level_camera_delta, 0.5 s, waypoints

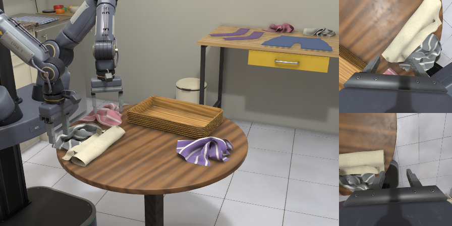R -360 599 1228, 0 100 0, -40 0 -91, 62. L -234 604 1468, 2 100 -7, -98 0 -18, 85. Camera 731, 0 39 92, 100 0 0

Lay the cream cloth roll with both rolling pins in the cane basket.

R500500500 L488518458504537500497
